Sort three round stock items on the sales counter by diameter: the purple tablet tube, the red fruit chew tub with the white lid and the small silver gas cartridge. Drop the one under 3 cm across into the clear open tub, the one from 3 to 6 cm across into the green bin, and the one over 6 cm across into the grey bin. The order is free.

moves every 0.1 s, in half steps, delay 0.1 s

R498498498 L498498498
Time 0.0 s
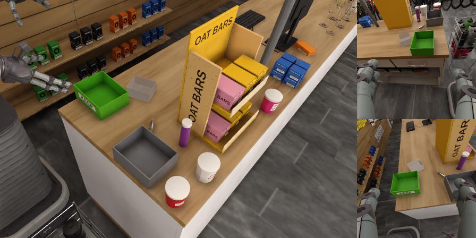C548 R414641413550559563571514431126t500425646i512574647m488574647e377680318 L353663534574555462442523421126t500575645i512426647m488426647e248701557

R507504493500502500500t500506500i500494500m500494500
R521512484500504500500t500512500i500489500m500489500
R538522475498508500500t500506502i500497501m500497501
R554532464498512500500t500512503i500491502m500491502
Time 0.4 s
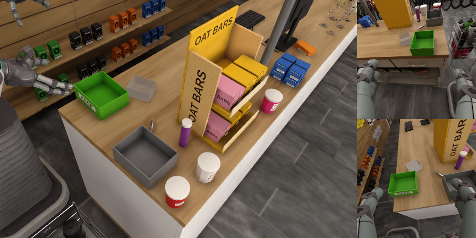C548 R419644410552560561568514428114t500434646i512565647m488565647e373682318 L353663533574555462442523421126t500575645i512426647m488426647e248701557

R565540458498516500500t500500499i500498499m500498499
R571544455496520503500i500498499m500498499e465518498
R575544452496524503500t500498497i500500498m500500498e471508499
R577546451494526501500t500501500i500499500m500499500e473500497
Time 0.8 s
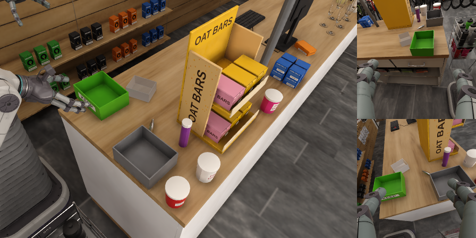C548 R435654400559562552558513419111t500435646i512563647m488563647e364687317 L353663533574555462442523421126t500575645i512426647m488426647e248701557

R577546453494530501500t500514503i500489502m500489502e481494495
R575544456494530501500t500501500i500499500m500499500e491486496
R575544456494532503500t500506501i500495501m500495501e497482492
R577546453494534503500t500494498i500504499m500504499e505476495
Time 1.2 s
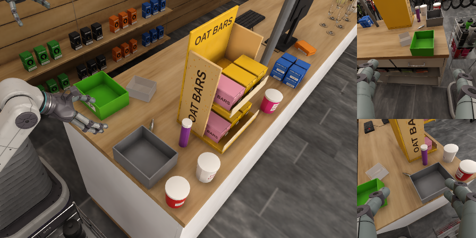C548 R453665390567565535538511408101t500441647i512559648m488559648e361684316 L353663533574555462442523421126t500575645i512426647m488426647e248701557

R575544456494534501500e511476496
R575544456494532501500i500504499m500504499e522476496
R575542456494530501500e526476497
R575542456494530501500e537474501
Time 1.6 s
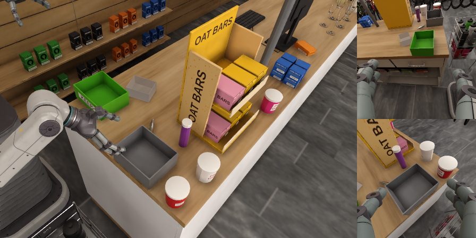C548 R470676379572567516515507401107t500437646i512561647m488561647e365679315 L353663533574555462442523421126t500575645i512426647m488426647e248701557

R577544455496530503500e541476503
R577546455496528503500e546478506
R576544458494526501500e544480506
R576546458494526501500e548480509
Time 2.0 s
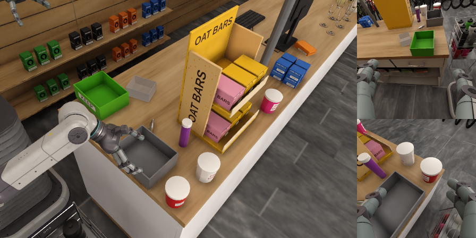C548 R488687369572569498494503400108t500437646i512562647m488562647e374675316 L353663533574555462442523421126t500575645i512426647m488426647e248701557

R570544461496524501500e547486512
R559542469498518500500e543488513
R549538477498514500500e537490512
R532526486498512498500e530494511
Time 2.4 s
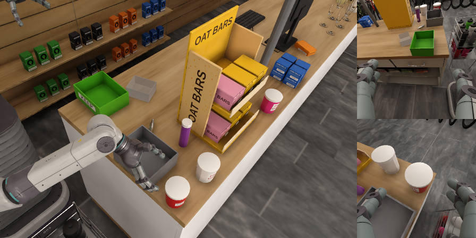C548 R502697362570570486479501402108t500437646i512562647m488562647e383672319 L353662533574555462442523421126t500575645i512426647m488426647e248701557

R515516493
R504504497
hold
hold
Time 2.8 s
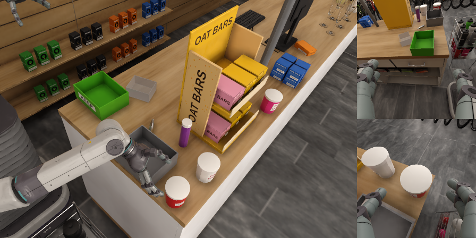C548 R505699361570569483476500403108t500437646i512562647m488562647e385672320 L353663533574555462442523421126t500575645i512426647m488426647e248701557

hold
hold
R496496501
R494492501
hold
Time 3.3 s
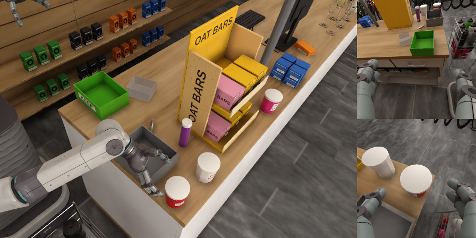C548 R504699361570569483477500403108t500437646i512562647m488562647e385672320 L353663533574555462442523421126t500575645i512426647m488426647e248701557

hold
hold
R509514496t500504500i500496500m500496500
R523534494
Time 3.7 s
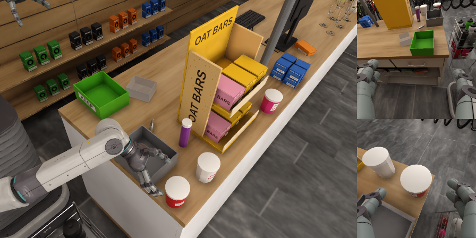C548 R505700360570569483476500403107t500438646i512561647m488561647e385672320 L353663533574555462442523421126t500575645i512426647m488426647e248701557

R537552493498500502500i500499500m500499500
R543560492t500512501i500493501m500493501e535500516
R541556491t500499500i500499500m500499500
R533546492t500508501i500492501m500492501
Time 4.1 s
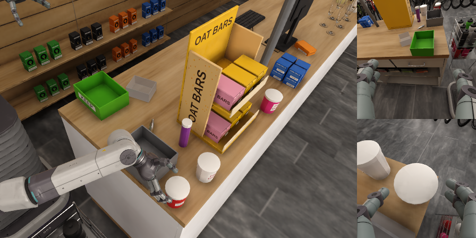C548 R514713358569570483476499403093t500446646i512556647m488556647e391671322 L353663533574555462442523421126t500575645i512426647m488426647e248701557

R521528494t500495499i500501499m500501499
R509516496
R502504500
R500498498
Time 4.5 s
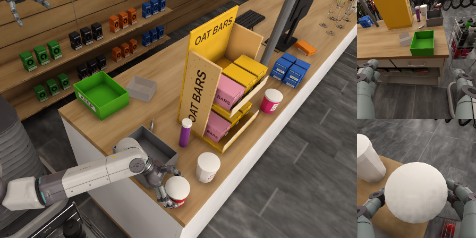C548 R518718358569570483476499403098t500442645i512556647m488556647e394670324 L353663533574555462442523421126t500575645i512426647m488426647e248701557

R498496498i500501500m500501500
hold
Rt500505500i500497500m500497500
Rt500510500i500491500m500491500
Rt500512500i500488500m500488500
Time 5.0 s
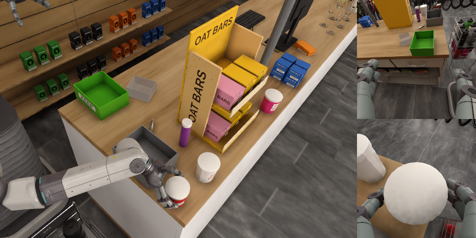C548 R518718358569570483476499403096t500443645i512556646m488556646e394670324 L353663533574555462442523421126t500575645i512426647m488426647e248701557

Rt500509500i500488500m500488500
Rt500506500i500490500m500490500
Rt500492500i500495500m500495500
Rt500495500i500499500m500499500
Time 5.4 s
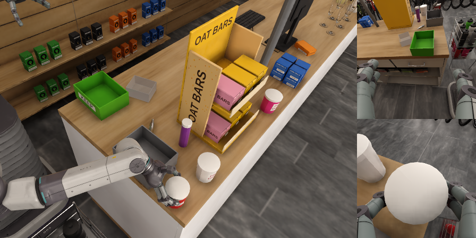C548 R518718358569570483476499403076t500452645i512544647m488545646e394670324 L353663533574555462442523421126t500575645i512426647m488426647e248701557

Rt500502500i500497500m500497500
Rt500514500i500489499m500489499
Rt500515500i500488499m500488499
Rt500514500i500488499m500487499
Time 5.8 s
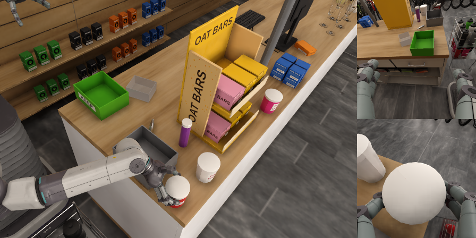C548 R518718358569570483476499403074t500451646i512541646m488542646e394670324 L353663533574555462442523421126t500575645i512426647m488426647e248701557

Ri500488499
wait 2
R496478501i500489499
R496458503e504502501
R494438509e504504501
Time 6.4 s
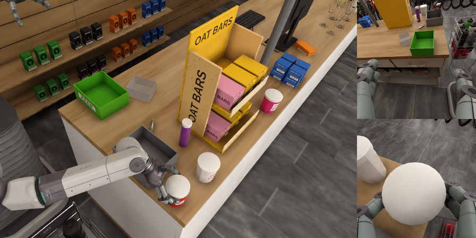C548 R518714358569570483476500403073t500451646i512541646m488541646e394670324 L353663533574555462442523421126t500575645i512426647m488426647e248701557

R487422519500498498500e504500501
R479410530500494498500e504496501
R471414542500490500500
R463424555502486500500
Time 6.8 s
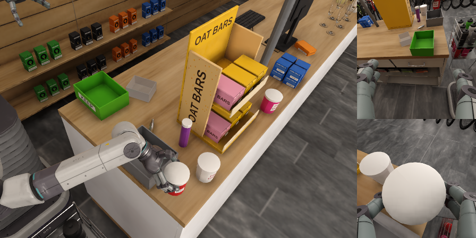C548 R514698364570570486480500402073t500451646i512541646m488541646e394670324 L353663533574555462442523421126t500575645i512426647m488426647e248701557

R453434564500484500500
R443458567500482500500e491504496
R438474572500480498500e489512496
R436492575502482498500e491506496
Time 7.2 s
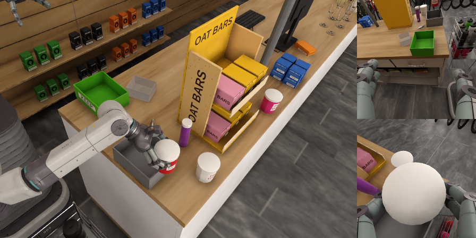C548 R503688379572569496494500400073t500451646i512541646m488541646e392671323 L353662533574555462442523422126t500575645i512426647m488426647e248701557

R439506576500484500500e493502497
R444512571500484500500
R452516562500486500500
R465516545500490502500
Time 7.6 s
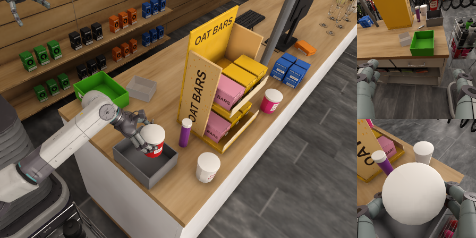C548 R492691395572569504506500400073t500451646i512541646m488541646e390670322 L353663533574555462442523421126t500575645i512426647m488426647e248701557

R479512530e509504504
R488506514502496500500
hold
R496496499500500500500
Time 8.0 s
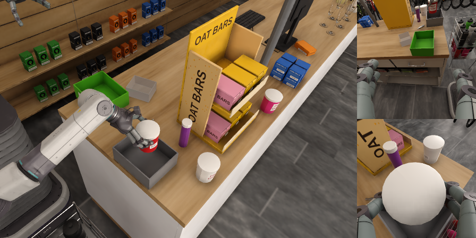C548 R489694399572569507509500400073t500451646i512541646m488541646e390671322 L353663533574555462442523421126t500575645i512426647m488426647e248701557

hold
hold
R496514501
R496538499
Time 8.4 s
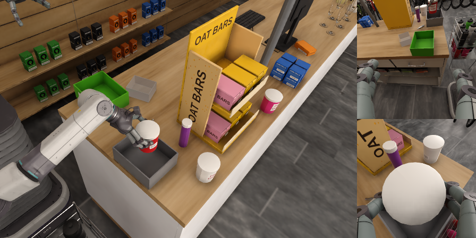C548 R489695399572569506508500400073t500451646i512541646m488541646e390671322 L353663533574555462442523421126t500575645i512426647m488426647e248701557

R498562498
R498574498e493506497
R496572499
R496558499
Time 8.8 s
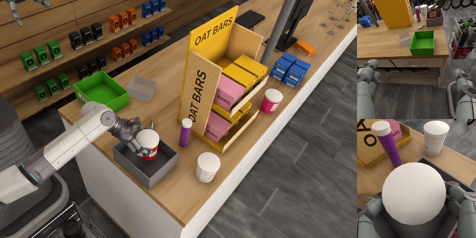C548 R489711399572569506508500400073t500451646i512541646m488541646e389672321 L353663533574555462442523421126t500575645i512426647m488426647e248701557

R496538499 L496496501
R496518499
R496504501
hold
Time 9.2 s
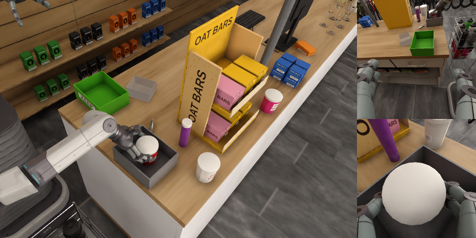C548 R489717399572569506508500400073t500451646i512541646m488541646e388671321 L353662533574555462442523421126t500575645i512426647m488426647e248701557

hold
Rt500510500i500492500m500491500
Rt500503500i500497500m500497500
Rt500499500i500501500m500501500
Rt500498500i500501500m500501500
Rt500498500i500502500m500502500
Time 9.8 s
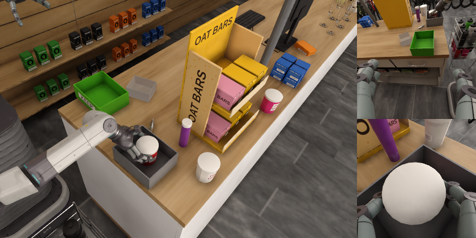C548 R489717399572569506508500400077t500449646i512542647m488543647e389671321 L353663533574555462442523421126t500575645i512426647m488426647e248701557

Rt500498500i500502500m500502500
Rt500495500i500507500m500507500
Rt500491500i500513500m500512500
Rt500494500m500511500
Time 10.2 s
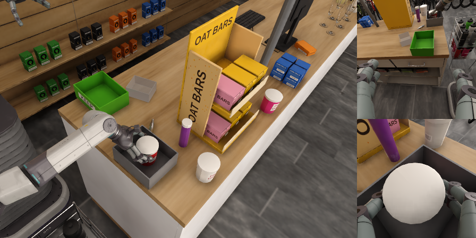C548 R489717399572569506508500400087t500444646i512548647m488549647e389671321 L353663533574555462442523421126t500575645i512426647m488426647e248701557

Rt500498500
Rt500502500
hold
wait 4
R489480498
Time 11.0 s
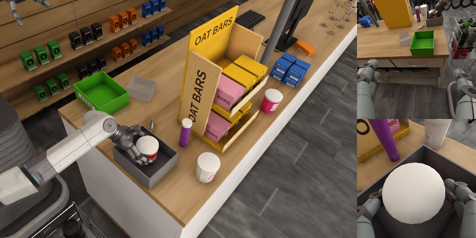C548 R489717399572569506508500400096t500443646i512556647m488555647e389671321 L353663533574555462442523421126t500575645i512426647m488426647e248701557

R481460497e489506496
R478438500e491508497
R484420501e498504500
R503410508500498500500e520492509
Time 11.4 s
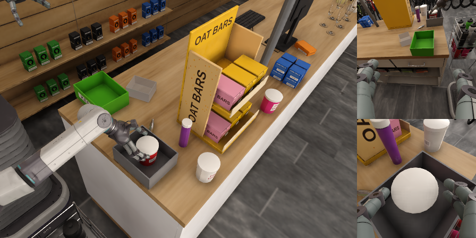C548 R486705399572569506508500400096t500443646i512556647m488556647e386672320 L353662533574555462442523421126t500575645i512426647m488426647e248701557

R523412516500496502500t500504500i500498500m500498500e542488519
R542420531498496502500t500509500i500492500m500492500e563484531
R555436545498496500500t500512500i500489500m500489500e579478543
R561452558i500488500m500489500e580474550
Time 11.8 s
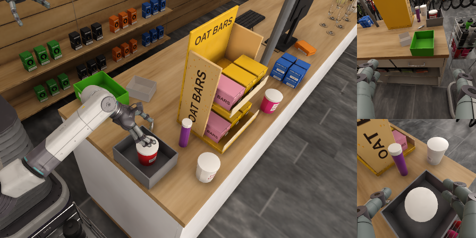C548 R494689405571570508512500401082t500450646i512550647m488550647e399668326 L353663533574555462442523421126t500575645i512426647m488426647e248701557

R564468562500498500500t500506500i500495500m500495500e577472555
R561486556500498500500t500504500i500495500m500495500e567476553
R555500547t500494500i500499500m500499500
R542510531502498498500t500499500i500494500m500494500
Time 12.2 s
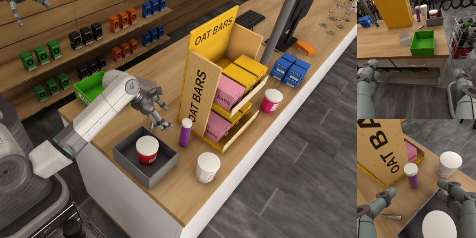C548 R508686417570571509513499401071t500455646i512543647m488543647e413663337 L353663534574555462442523421126t500575645i512426647m488426647e248701557

R527512515i500498500m500498500
R511508504t500504500
Rt500504500
Rt500504500i500497500m500497500
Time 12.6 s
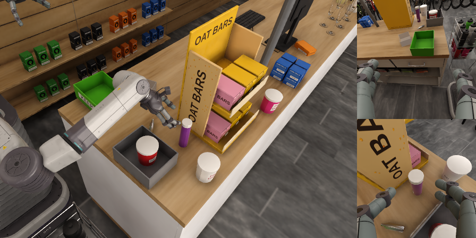C548 R512688419571570510513500401067t500456646i512541647m488541647e415662339 L353662533574555462442523421126t500575645i512426647m488426647e248701557

Rt500502500i500501500m500501500
R498500500t500502500i500497500m500497500
R508514501t500501500i500499500m500499500
R521530502t500504500i500496500m500496500
R532548506t500502500i500498500m500498500
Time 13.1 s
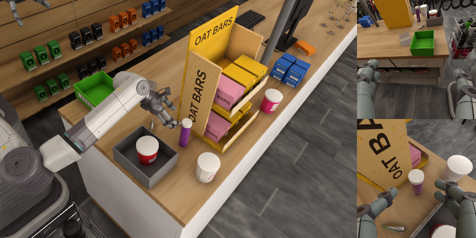C548 R514691419571570510513500401064t500458646i512539647m488539647e416662340 L353663533574555462442523421126t500575645i512426647m488426647e248701557

R540558509t500502500
R538554507t500507499i500494499m500494499
R529542505t500502500i500498500m500498500
R519530503t500507499i500495499m500495499
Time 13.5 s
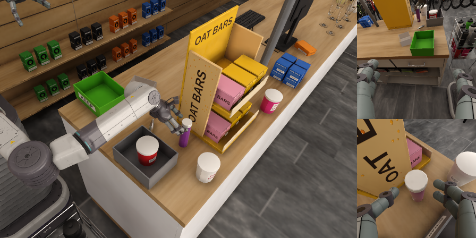C548 R523703421570570509513500401055t500463645i512535646m488535646e419661345 L353663534574555462442523421126t500575645i512426647m488426647e248701557

R509514503t500499500i500502500m500502500
R502504500
hold
Rt500498500
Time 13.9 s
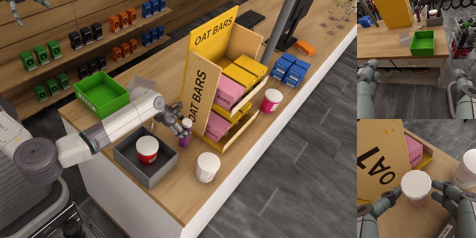C548 R525707421571570510513500401055t500463645i512535646m488536646e420661346 L353663533574555462442523421126t500575645i512426647m488426647e248701557

hold
Rt500503500i500497500m500497500
Rt500509500i500492500m500492500
Rt500512500i500488500m500488500
Rt500501500i500499500m500499500
Rt500505499i500496499m500496499
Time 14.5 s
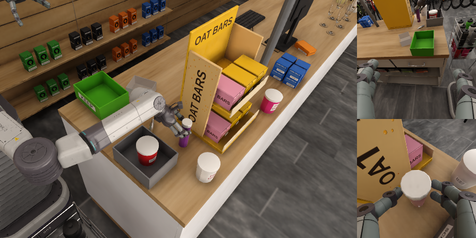C548 R525707421571570510513500401040t500471645i512528646m488528646e420661346 L353663533574555462442523421126t500575645i512426647m488426647e248701557

Rt500503500i500497500m500497500
Rt500504500i500497500m500497500
Rt500506499i500495500m500495500
Rt500510497i500492498m500493498
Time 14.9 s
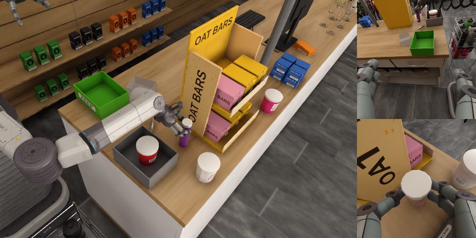C548 R525707421571570510513500401035t500474645i512526646m488526646e420661346 L353663533574555462442523421126t500575645i512426647m488426647e248701557

Rt500511497m500492498
Rt500512497i500490498m500491498
Ri500491498
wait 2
R491482506
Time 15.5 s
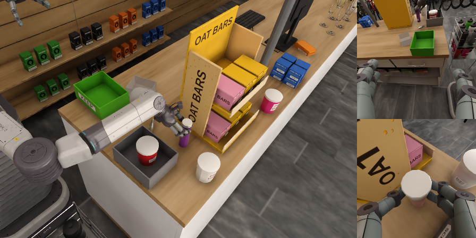C548 R525707421571570510513500401033t500475645i512525646m488525646e420661346 L353663533574555462442523421126t500575645i512426647m488426647e248701557

R480468512
R458458524
R437456534
R424458542498498500500
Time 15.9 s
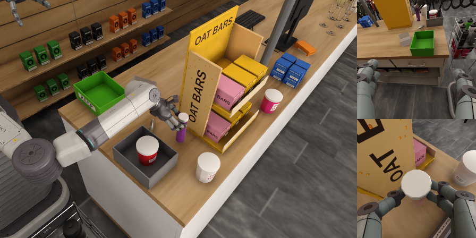C548 R517700426571570510514500401033t500475645i512525646m488524646e419661345 L353663533574555462442523421126t500575645i512426647m488426647e248701557

R418462550
R416466552500498500500
R410468553500496500500
R412470551500496500500
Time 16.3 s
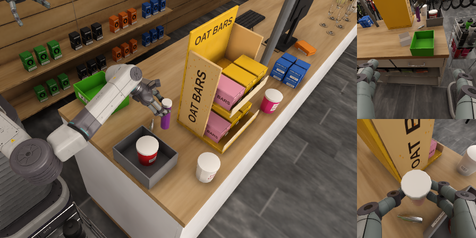C548 R499693438570570511516499401033t500475645i512525646m488524646e420660345 L353663534574555462442523421126t500575645i512426647m488426647e248701557

R412472551500496500500
R412472553500494500500
R412472553500492502500
R412470551500492502500
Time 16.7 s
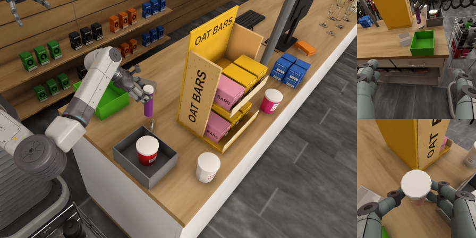C548 R480688449570570514520500402033t500475645i512525646m488524646e422659349 L353663533574555462442523421126t500575645i512426647m488426647e248701557

R411470549500492500500
R411470549500490500500e521480535 Le504500499
R411470547500488500500
R409470547500486500500
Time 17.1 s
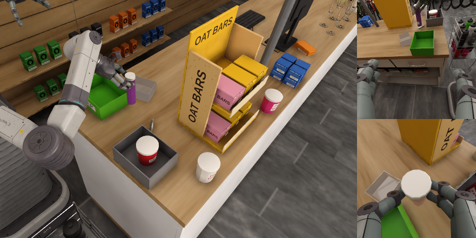C548 R461681460569570520528500404033t500475645i512525646m488524646e427655356 L353663534574555462442523421126t500575645i512426647m488426647e248701557

R407484547498486500500
R407490549500490500500
R409496549500492500500
R417502546500492500500e521472571
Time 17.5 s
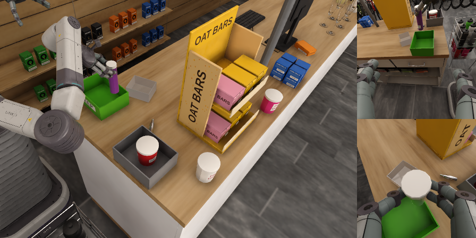C548 R441680471567570525536499407033t500475645i512525646m488524646e432651368 L353663534574555462442523421126t500575645i512426647m488426647e248701557

R428508538e516474564
R446510528500496500500
R463510519500496502500
R483504507
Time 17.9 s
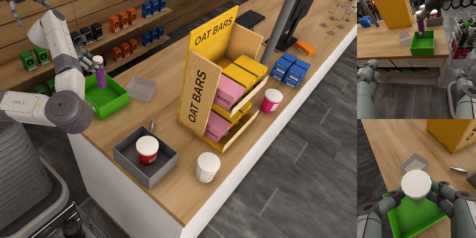C548 R429682478566570527539499408033t500475645i512525646m488524646e435647379 L353663534574555462442523421126t500575645i512426647m488426647e248701557

R494500499
hold
hold
hold
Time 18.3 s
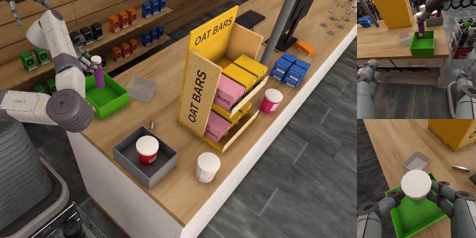C548 R429683478565571527539500408033t500475645i512525646m488524646e435647379 L353663534574555462442523421126t500575645i512426647m488426647e248701557

hold
hold
R500498498
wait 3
R498516498
R500538498
R502562498502502498500
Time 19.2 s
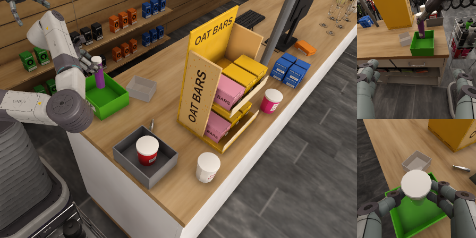C548 R429686478565571527539500408033t500475645i512525646m488524646e435649379 L353663534574555462442523421126t500575645i512426647m488426647e248701557

R502576498
R500572498
R500558498
R498540498
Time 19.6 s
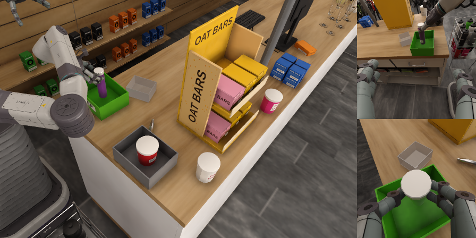C548 R429701478566570527538500408033t500475645i512525646m488524646e436654380 L353663534574555462442523421126t500575645i512426647m488426647e248701557

R498520498
hold
hold
hold
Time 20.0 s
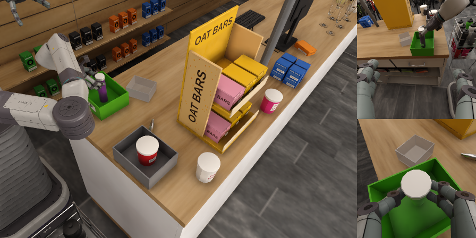C548 R429706478566570527538500408033t500475645i512525646m488524646e436655380 L353663534574555462442523421126t500575645i512426647m488426647e248701557

R498498498t500505498i500495499m500496499
Rt500501500i500499500m500499500
Rt500499500i500501500m500501500
Rt500499500i500502500m500502500
Rt500498500i500503500m500503500
Rt500497500i500503500m500503500
Rt500491500i500508500m500508500
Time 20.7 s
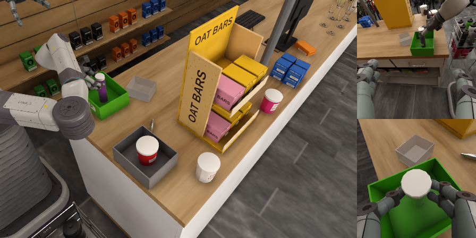C548 R429706478566570527538500408039t500472645i512529647m488527646e436655380 L353663534574555462442523421126t500575645i512426647m488426647e248701557

Rt500492500
Ri500505500m500506500
hold
hold
hold
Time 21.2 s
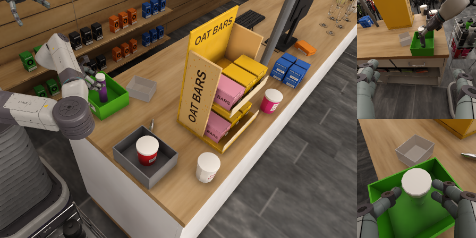C548 R429706478566570527538500408053t500464645i512535647m488534646e436655380 L353663534574555462442523421126t500575645i512426647m488426647e248701557

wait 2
R489480494e499488504
R479462487e498480500
R469442477498498500500
R467432465496494501500
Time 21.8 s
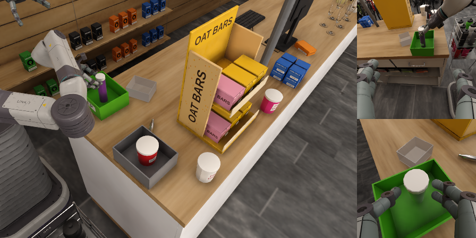C548 R426699475566570527539500408053t500464645i512535647m488534646e435652379 L353663534574555462442523421126t500575645i512426647m488426647e248701557

R483436452490484502500
R503446440482476503500t500503500i500497500m500498500
R527464436481472506500t500502500i500499500m500499500
R547482436481472506500t500506499i500496499m500496499
